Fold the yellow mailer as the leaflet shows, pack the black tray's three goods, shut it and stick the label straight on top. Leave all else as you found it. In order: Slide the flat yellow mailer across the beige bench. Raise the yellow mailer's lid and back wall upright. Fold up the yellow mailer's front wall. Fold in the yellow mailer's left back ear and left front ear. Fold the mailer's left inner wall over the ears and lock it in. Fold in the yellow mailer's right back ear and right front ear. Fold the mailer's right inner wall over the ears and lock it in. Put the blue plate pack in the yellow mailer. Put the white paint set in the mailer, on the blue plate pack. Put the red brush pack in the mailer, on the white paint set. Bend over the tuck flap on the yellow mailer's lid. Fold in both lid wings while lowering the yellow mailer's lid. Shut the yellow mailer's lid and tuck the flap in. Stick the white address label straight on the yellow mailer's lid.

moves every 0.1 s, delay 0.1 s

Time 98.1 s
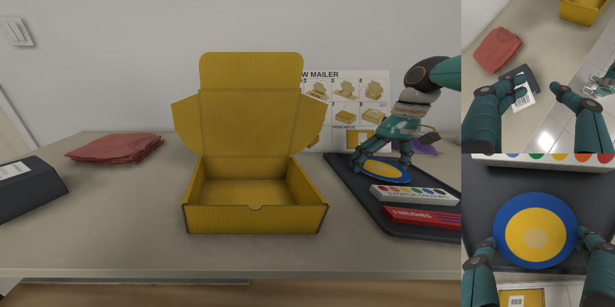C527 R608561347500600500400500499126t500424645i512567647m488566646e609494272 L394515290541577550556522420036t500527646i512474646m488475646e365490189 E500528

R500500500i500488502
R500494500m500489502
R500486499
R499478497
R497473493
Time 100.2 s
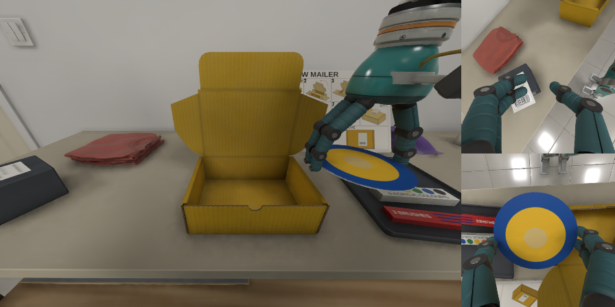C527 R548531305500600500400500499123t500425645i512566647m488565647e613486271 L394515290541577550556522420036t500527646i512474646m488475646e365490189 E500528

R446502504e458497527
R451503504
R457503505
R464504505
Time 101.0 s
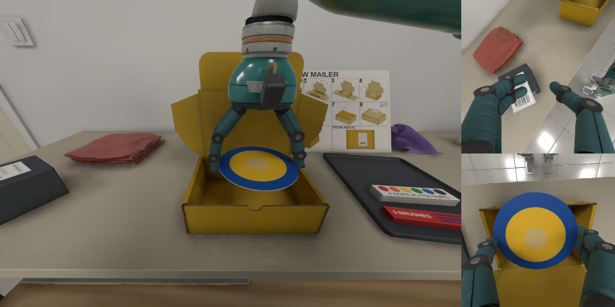C527 R512534308500600500400500499123t500425645i512566647m488565647e583486287 L394515290541577550556522420036t500527646i512474646m488475646e365490189 E500528

R500500500
hold
hold
R501503505
R501505510
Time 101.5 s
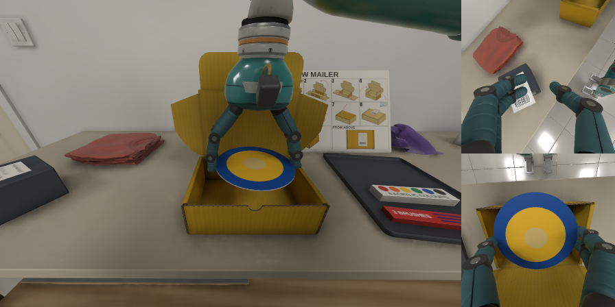C527 R512534309500600500400500499123t500425645i512566647m488565647e582486287 L394515290541577550556522420036t500527646i512474646m488475646e365490189 E500528

R501507512
R500508513
R500511512500499500500
R500513510
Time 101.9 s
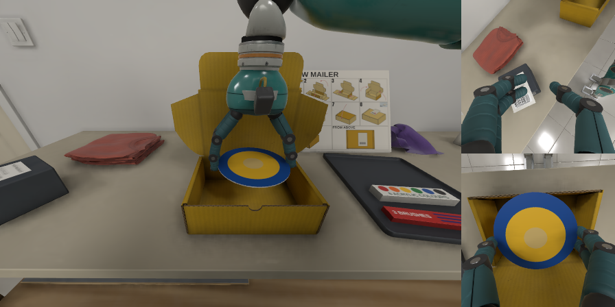C527 R512537314500600500400500499123t500425645i512566647m488565647e581487287 L394515290541577550556522420036t500527646i512474646m488475646e365490189 E500528

R500516507
R501520505
R501523502
R500525500
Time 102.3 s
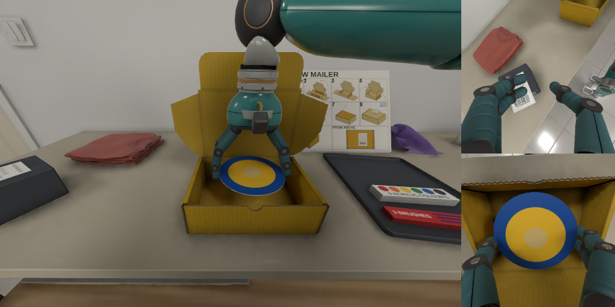C527 R512546317500600500400500498123t500425645i512566647m488565647e580490287 L394515290541577550556522420036t500527646i512474646m488475646e365490189 E500528

R499525500
R500525500
R500520500
R500514500
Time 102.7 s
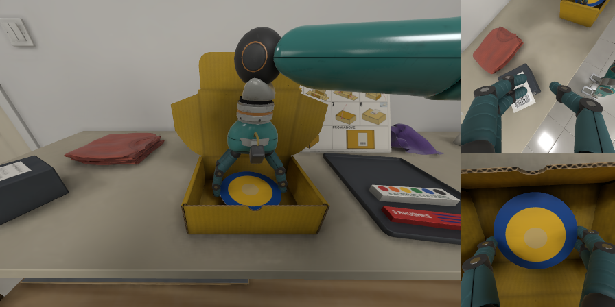C527 R512555317500600500400500498123t500425645i512566647m488565647e580496285 L394515290541577550556522420036t500527646i512474646m488475646e365490189 E500528

R500507500
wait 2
R500500500
R500502500
R500504500
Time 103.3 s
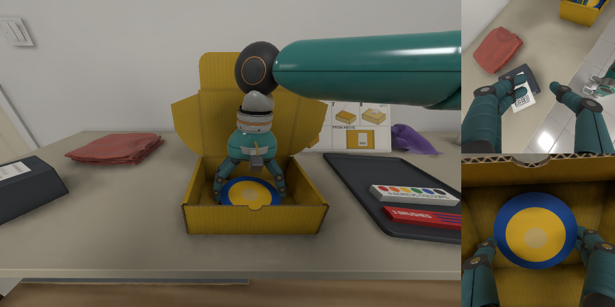C527 R512559317500600500400500498123t500425645i512566647m488565647e579498285 L394515290541577550556522420036t500527646i512474646m488475646e365490189 E500528

R500506500
R500506500
R500506500
R500500500
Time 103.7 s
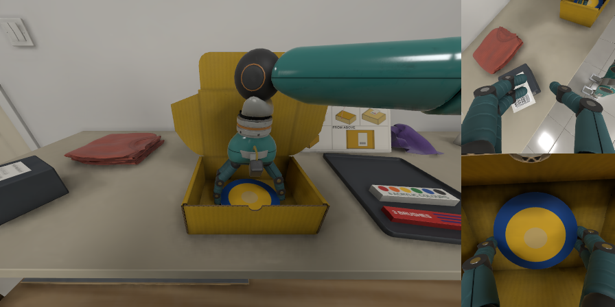C527 R512561317500600500400500498123t500425645i512566647m488565647e579499284 L394515290541577550556522420036t500527646i512474646m488475646e365490189 E500528

hold
hold
hold
hold
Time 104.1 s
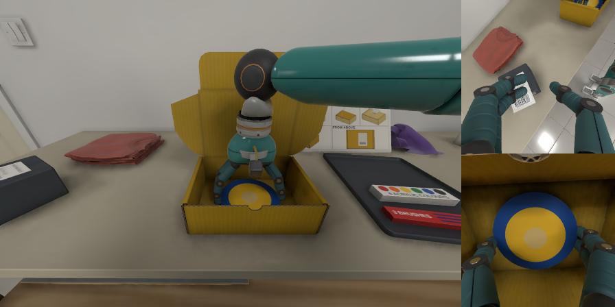C527 R512561317500600500400500498123t500425645i512566647m488564647e579499284 L394515290541577550556522420036t500527646i512474646m488475646e365490189 E500528

hold
Rt500513504i500490502m500490502
Rt500506502i500495501m500496501
Rt500499500i500501500m500501500
Rt500498500i500502500m500502500
Rt500498499i500503500m500503500
Rt500497498i500503500m500504500
Rt500496498i500508499m500509499
Rt500497498
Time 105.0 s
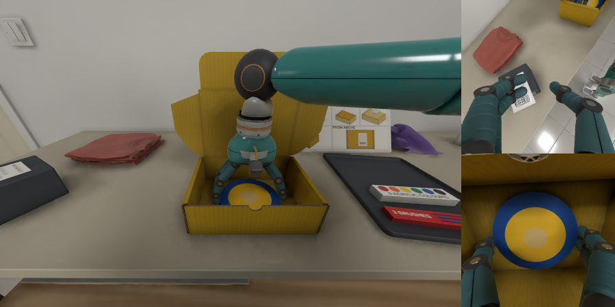C527 R512561317500600500400500498126t500421644i512569647m488568647e579499284 L394515290541577550556522420036t500527646i512474646m488475646e365490189 E500528

Rt500501501i500505499m500506499
Rt500503501i500502499m500502499
hold
Rt500502501
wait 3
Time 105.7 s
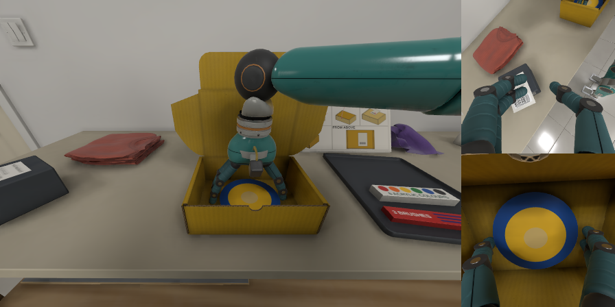C527 R512561317500600500400500498126t500422644i512577645m488577645e579499284 L394515290541577550556522420036t500527646i512474646m488475646e365490189 E500528

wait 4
R500493500
R500484500
R500474500
R500466500
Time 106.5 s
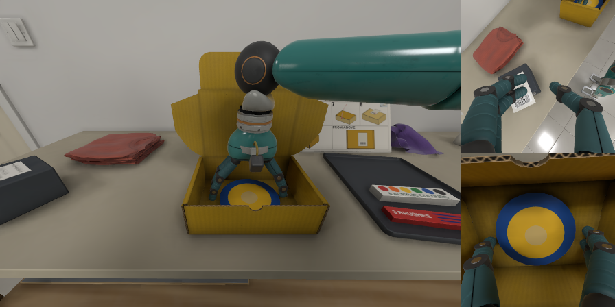C527 R512558317500600500400500498126t500422644i512577645m488577645e579497285 L394515290541577550556522420036t500527646i512474646m488475646e365490189 E500528

R503463499
R507464496t500503501i500498501m500499501
R515467492t500511502i500489502m500490502
R524469489t500513501i500488501m500488501
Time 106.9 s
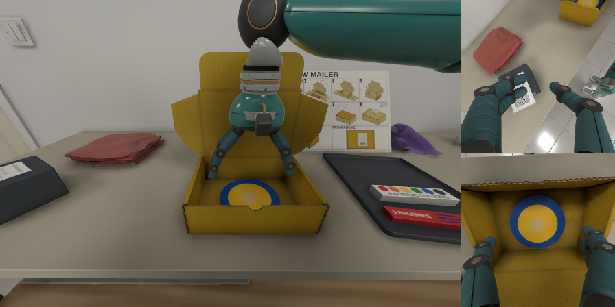C527 R513543316500600500400500498126t500423644i512577645m488577645e582490286 L394515290541577550556522420036t500527646i512474646m488475646e365490189 E500528

R534476486499503500500t500511501i500489501m500489501
R543482485499507499500t500509500i500489500m500489500
R545488489500512499500t500507500i500488500m500488500
R543493495500518500500t500506500i500489500m500489500
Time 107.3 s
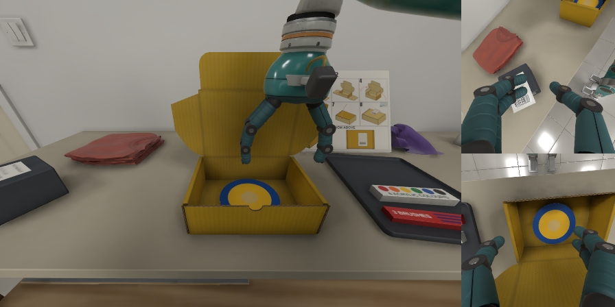C527 R528531311500600500400500503109t500437646i512563647m488563647e596485283 L394515290541577550556522420036t500527646i512474646m488475646e365490189 E500528

R541497501499523500500t500505500i500489500m500489500
R539500506499527500500t500506500i500489500m500488500
R538502509499530500500t500507500i500489500m500488500
R538502509500530500500t500508499i500488500m500488500
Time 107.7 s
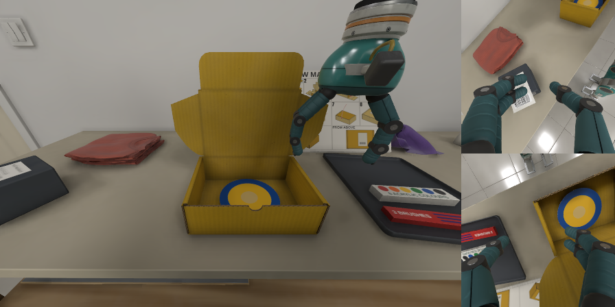C527 R546529311500600500407500536087t500444646i512549647m488549647e610484274 L394515290541577550556522420036t500527646i512474646m488475646e365490189 E500528

R537502509500530500500t500508500i500495500m500495500e520493483
R538502509500531500500t500509500i500495500m500495500
R537502509500530500500t500509500i500496500m500497500
R537502509499530500500t500509500m500497500
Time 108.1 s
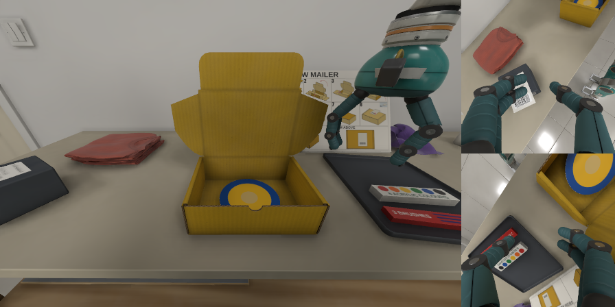C527 R561530314500600500429500571070t500452646i512540647m488539647e620481267 L394515290541577550556522420036t500527646i512474646m488475646e365490189 E500528

R537501509499530500500t500501500i500496500m500496500
R538501509500529499500t500501500i500499500m500499500
R536502508500528499500t500503500i500498500m500498500
R534502507500527500500t500509499i500495499m500495499
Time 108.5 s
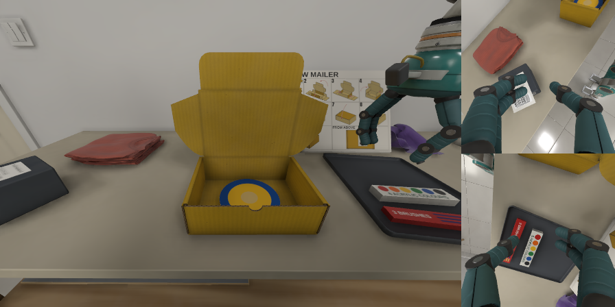C527 R580531319500600500474500597059t500460646i512535647m488536647e626480260 L394515290541577550556522420036t500527646i512474646m488475646e365490189 E500528

R527501506500522500500t500502500i500501500m500501500
R517501504500514500500i500502500m500501500
R509500503500507500500m500503500
R503500501t500499500
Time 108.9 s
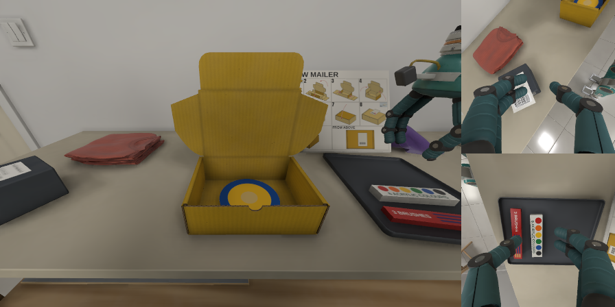C527 R591531321500600500505500600052t500465646i512534647m488534646e628479257 L394515290541577550556522420036t500527646i512474646m488475646e365490189 E500528

hold
hold
R506508499t500502500i500498500m500498500
R512516497501500500500t500503500
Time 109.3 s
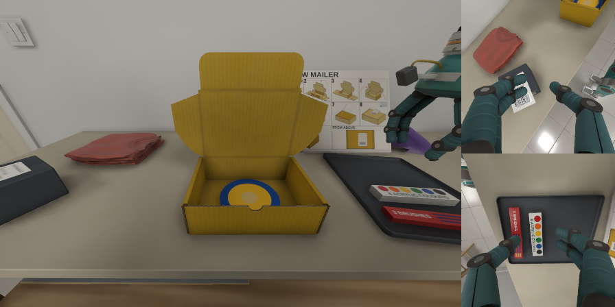C527 R593532322500600500509500600056t500463646i512536647m488536646e628479257 L394515290541577550556522420036t500527646i512474646m488475646e365490189 E500528

R519525496t500507499i500495500m500495500
R523530495t500502500i500498500m500499500
R521531495500501500500m500499500
R516529496t500498500
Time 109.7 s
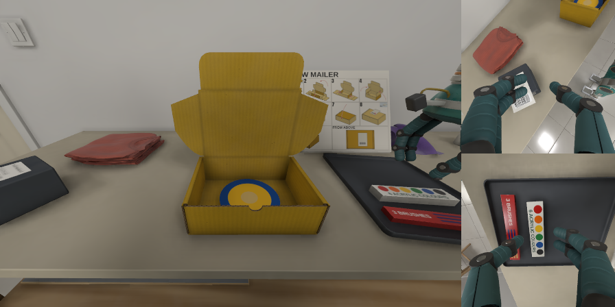C527 R601543320500600500509500600048t500467645i512533647m488533647e631482252 L394515290541577550556522420036t500527646i512474646m488475646e365490189 E500528

R511527498
R506525499
R502519500e500504499
R501513500501500499500
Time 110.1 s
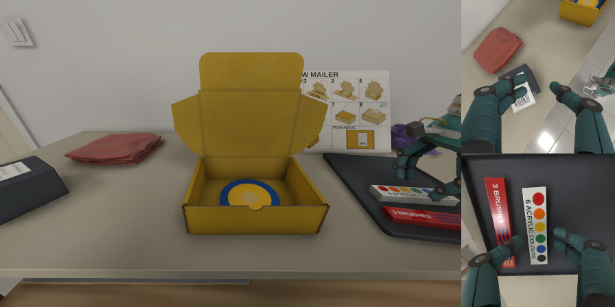C527 R606555319500600500509500600050t500466645i512533647m488533647e632486249 L394515290541577550556522420036t500527646i512474646m488475646e365490189 E500528

R500506500
hold
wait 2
R500501500
R500503500
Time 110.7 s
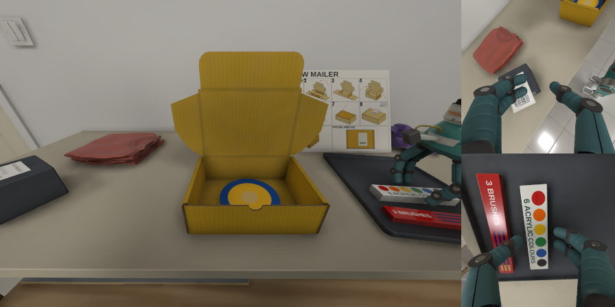C527 R606557319501600501509499600050t500466645i512533647m488533647e632486249 L394515290541577550556522420036t500527646i512474646m488475646e365490189 E500528

R500505500
R500506500
R500506500
R500506500
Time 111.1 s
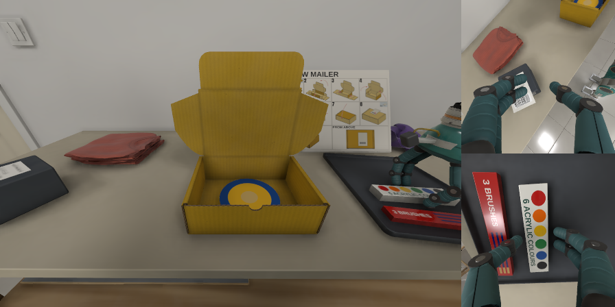C527 R606559319501600501509499600050t500466645i512533647m488533647e631487250 L394515290541577550556522420036t500527646i512474646m488475646e365490189 E500528

R500506500
R500506500
R500500500
hold
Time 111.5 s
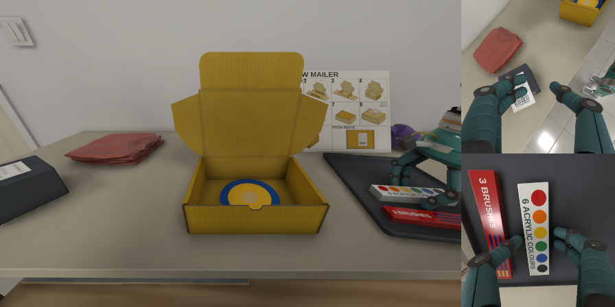C527 R606561319501600501509499600050t500466645i512533647m488533646e631488250 L394515290541577550556522420036t500527646i512474646m488475646e365490189 E500528

hold
hold
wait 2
Rt500505500i500495500m500495500
hold
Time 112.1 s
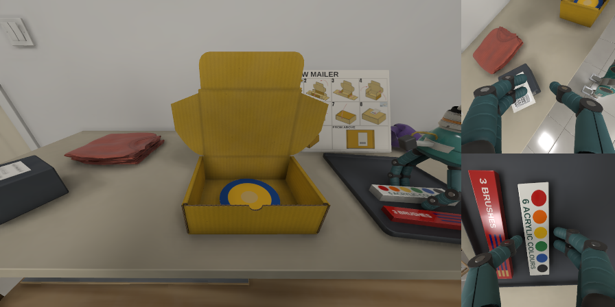C527 R606560319501600501509499600050t500466645i512533647m488533646e631488250 L394515290541577550556522420036t500527646i512474646m488475646e365490189 E500528

Ri500495500m500495500
Rt500505500i500495500m500495500
Rt500505500i500495500m500495500
Ri500495500m500495500
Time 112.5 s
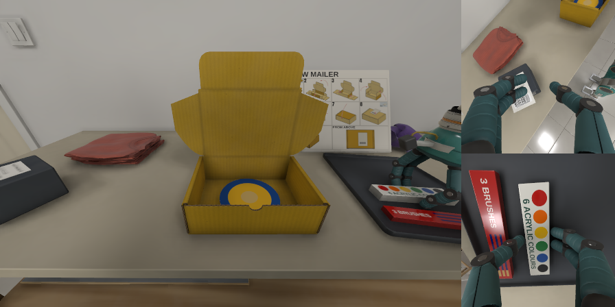C527 R606560319501600501509499600040t500470645i512527647m488528647e631488250 L394515290541577550556522420036t500527646i512474646m488475646e365490189 E500528

Rt500505500i500495500m500495500
Rt500500501i500495500m500495500
Rt500502499i500498499m500499499
Rt500506498i500496499m500497499
Rt500510497i500494498m500495498
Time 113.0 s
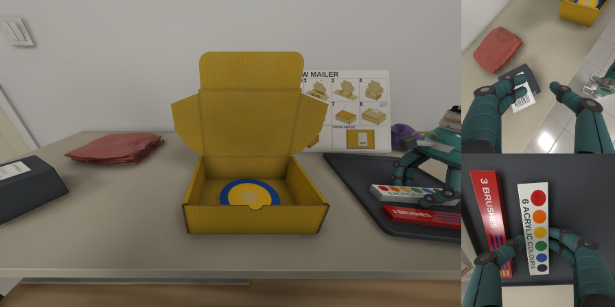C527 R606560319501600501509499600033t500473646i512523647m488523647e631488250 L394515290541577550556522420036t500527646i512474646m488475646e365490189 E500528

Rt500511497i500493498m500493498
Ri500492498
Rm500493498
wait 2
R500499500
hold
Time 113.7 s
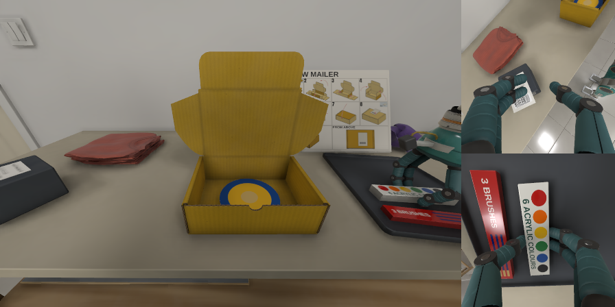C527 R606560319501600501509499600031t500475645i512523647m488523646e631488250 L394515290541577550556522420036t500527646i512474646m488475646e365490189 E500528

hold
hold
R500493500
R500486500
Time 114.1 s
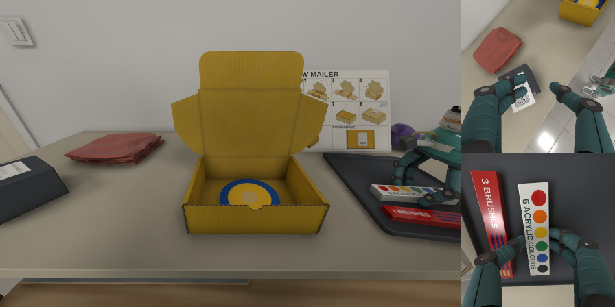C527 R606560319501600501509499600031t500475645i512523647m488523646e631488250 L394515290541577550556522420036t500527646i512474646m488475646e365490189 E500528

R498478499
R495473497
R489469495
R481467492
